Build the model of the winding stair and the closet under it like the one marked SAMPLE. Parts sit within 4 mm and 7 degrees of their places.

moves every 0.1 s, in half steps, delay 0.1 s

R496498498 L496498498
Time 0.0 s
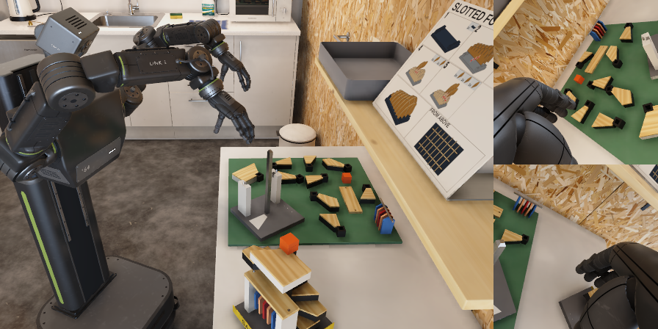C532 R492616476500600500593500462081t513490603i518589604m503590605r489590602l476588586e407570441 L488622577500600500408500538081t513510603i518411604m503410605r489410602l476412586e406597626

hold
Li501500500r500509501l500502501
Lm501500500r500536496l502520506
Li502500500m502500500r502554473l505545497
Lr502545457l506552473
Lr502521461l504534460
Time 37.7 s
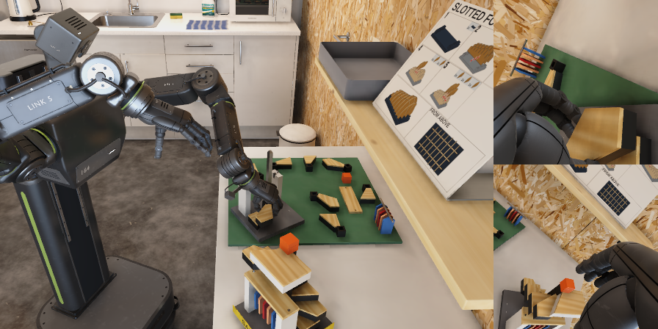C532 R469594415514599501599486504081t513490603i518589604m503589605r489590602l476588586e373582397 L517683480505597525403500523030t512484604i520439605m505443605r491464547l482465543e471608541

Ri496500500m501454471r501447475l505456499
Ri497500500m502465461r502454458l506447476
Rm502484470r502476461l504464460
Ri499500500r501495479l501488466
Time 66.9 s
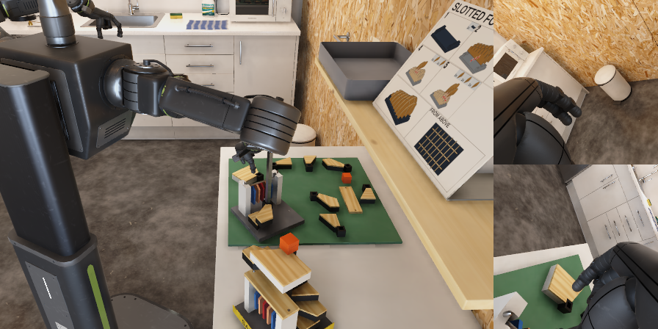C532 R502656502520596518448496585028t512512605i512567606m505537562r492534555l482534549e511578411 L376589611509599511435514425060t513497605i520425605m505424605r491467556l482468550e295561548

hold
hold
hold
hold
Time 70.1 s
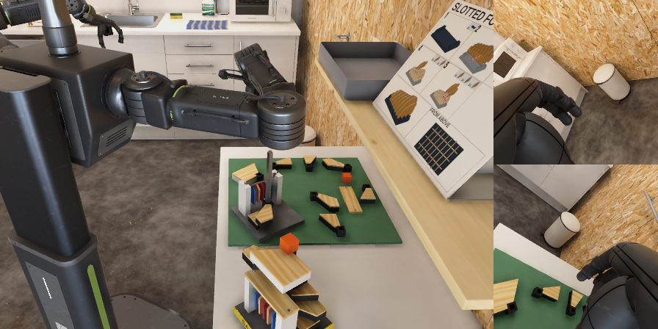C532 R506618520503600502523497597051t512496605i512583606m505537562r491534555l482534549e517582424 L376596611509599511435514425060t513497605i520425605m505424605r491467556l482468550e295568548

R499562497e500558500 L499560497e500558500
R499556497e500558500 L499556497e502556501
R499554497e501558503 L499554497e502558501
R501556498e501558503 L499556497e502558501
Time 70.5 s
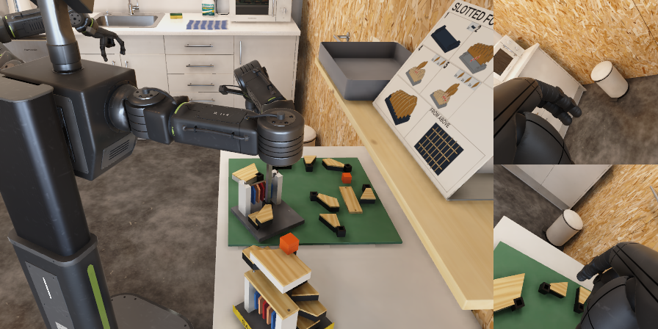C532 R506628521503600503523497597051t512496605i512583606m505537562r491534555l482534549e517592423 L376607612509599511435514425060t513497605i520425605m505424605r491467556l482468550e295578548

R501556498e501558503 L499556497e500558500
R501556498e502558501 L499558497e500558500
R499558497e500558500 L499560497e500558500
R499558497e500558500 L499558497e500558500
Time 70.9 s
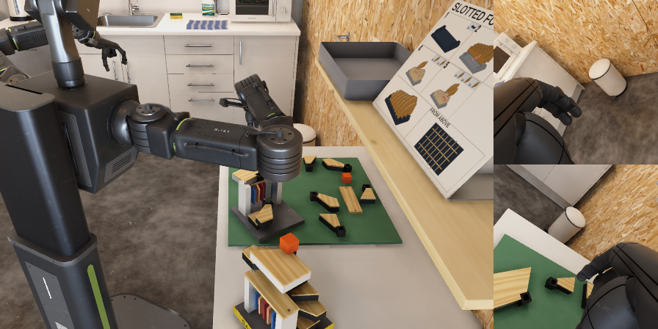C532 R506638521503600502523497597051t512496605i512583606m505537562r491534555l482534549e517601423 L376616611509599511435514425060t513497605i520425605m505424605r491467556l482468550e295587548

R499556497e501558503 L499556497e502556501
R498556499e501558503 L499554497e502556501
R498556499e501558503 L499556497e502558501
R498556499e501558503 L498556499e502558501
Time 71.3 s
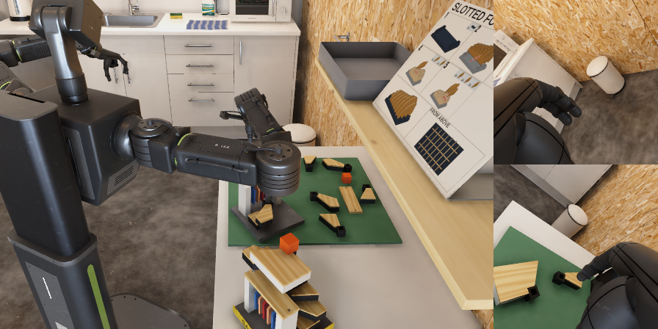C532 R506647521503600502523497597051t512496605i512583606m505537562r491534555l482534549e517611423 L376626611509599511435514425060t513497605i520425605m505424605r491467556l482468550e295596548

R499556497e500558500 L498556499e502558501
R499552497e502558501 L498552499e502556501
R499544497e501554503 L499542497e502550501
R499530497e501540503 L499528497e502538501
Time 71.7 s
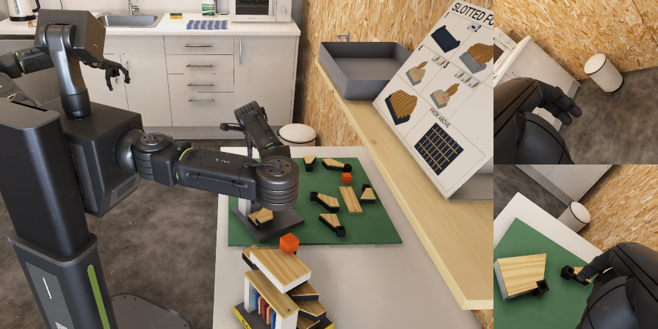C532 R506657521503600502523497597051t512496605i512583606m505537562r491534555l482534549e517620423 L376635611509599511435514425060t513497605i520425605m505424605r491467556l482468550e295606548

hold
hold
hold
hold
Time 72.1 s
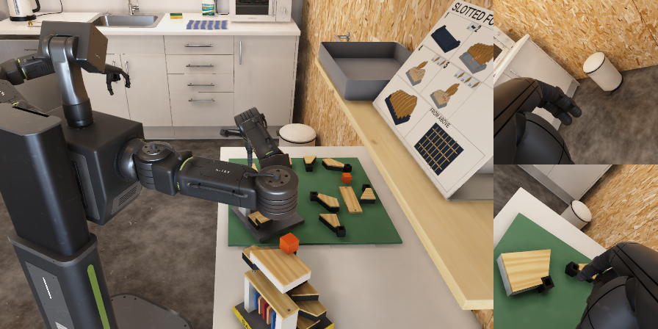C532 R506660520503600502523497597051t512496605i512583606m505537562r491534555l482534549e517625424 L376638611509599511435514425060t513497605i520425605m505424605r491467556l482468550e295611548

hold
R500496500500502500500
R500480500501508503500
R503460499502516505500
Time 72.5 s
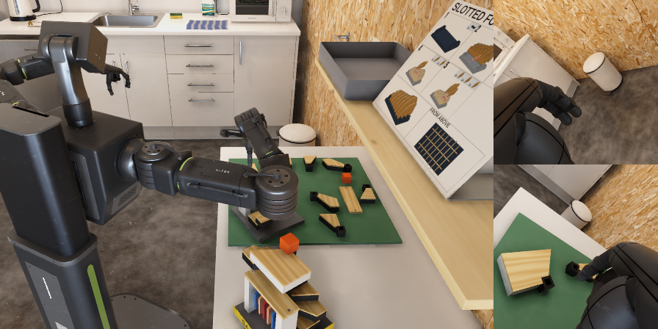C532 R506660520503600502523497597051t512496605i512583606m505537562r491534555l482534549e517625424 L376639611509599511435514425060t513497605i520425605m505424605r491467556l482468550e295611548

R511442496503528508500
R524436496504536511500
R548452496505542513500
R571478495505546513500
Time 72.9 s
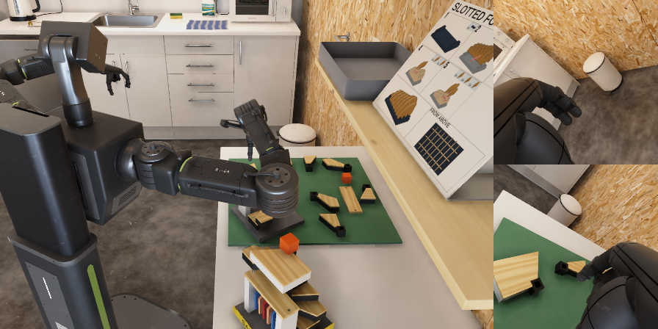C532 R508653520499600503535497594051t512496605i512583606m505537562r491534555l482534549e518624425 L376639611509599511435514425060t513497605i520425605m505424605r491467556l482468550e295611548

R593506495508548512500
R605526492508548511500 L501500498
R612536491508546511500
R615540490508546511500
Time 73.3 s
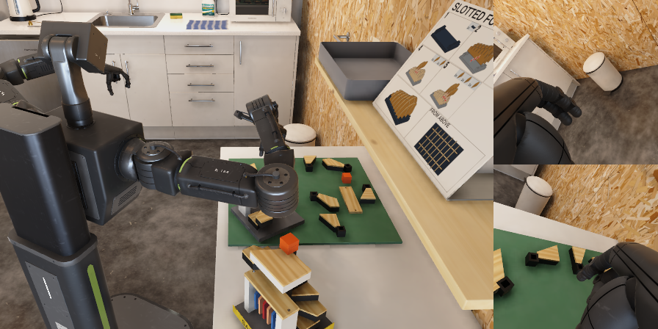C532 R520651520493599508558498581051t512496605i512583606m505537562r491534555l482534549e517624424 L376639611509599511435514425060t513497605i520425605m505424605r491467556l482468550e295611548

R617542490509546509500
R617542490511548510500
R615542490512548508500
R615542490512548508500
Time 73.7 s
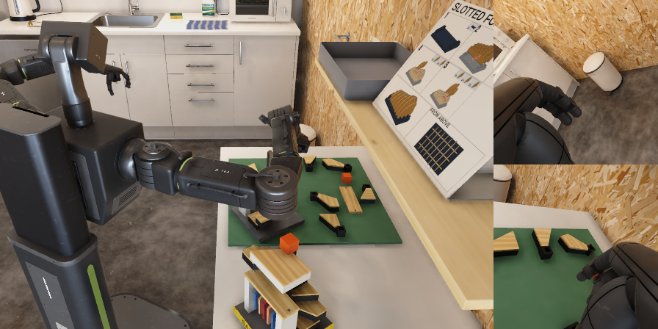C532 R539658520489598515577499564051t512496605i512583606m505537562r491534555l482534549e517625423 L376639611509599511435514425060t513497605i520425605m505424605r491467556l482468550e295611548

R615542490513548506500
R614542491514548504500
R614540491514548502500
R612540491513548501500
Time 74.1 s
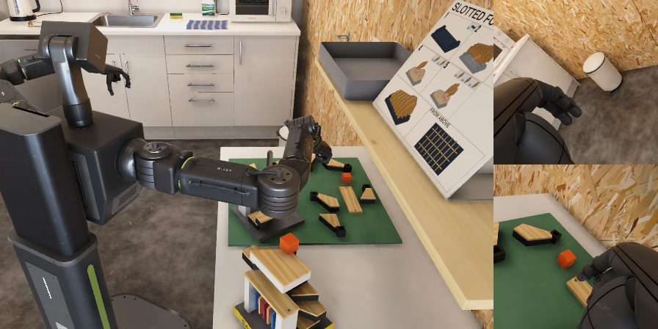C532 R556664519489597523590500544051t512496605i512583606m505537562r491534555l482534549e518626426 L376639611509599511435514425060t513497605i520425605m505424605r491467556l482468550e295611548

R612540491513548501500
R612542491513548501500
R614542491515548500500e517508559
R614542491515548500500e513508566
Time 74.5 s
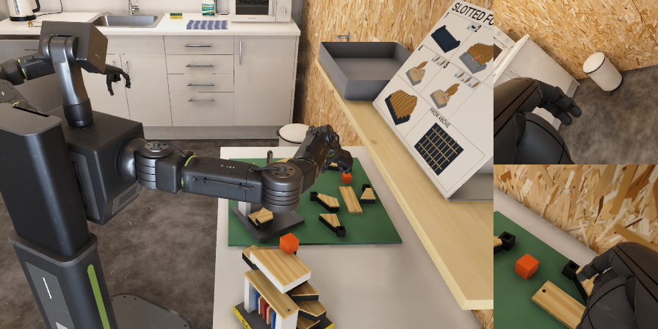C532 R577671519495594533599500515051t512496605i512583606m505537562r491534555l482534549e520627433 L376639611509599511435514425060t513497605i520425605m505424605r491467556l482468550e295611548

R612540492514546498500
R607538492512546497500
R593532495511540496500
R572524496509532495500
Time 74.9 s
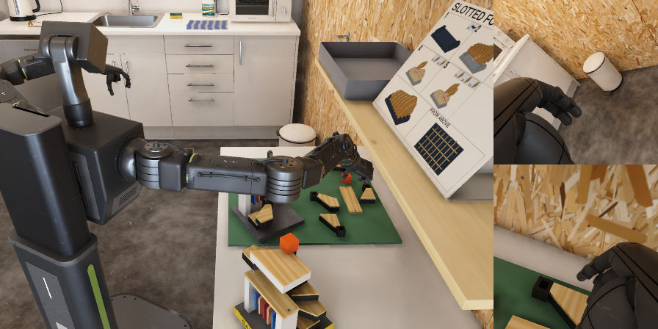C532 R595678518503591541599501490051t512496605i512583606m505537562r491534555l482534549e522629444 L376639611509599511435514425060t513497605i520425605m505424605r491467556l482468550e295611548

R544516496506520496500
hold
hold
hold
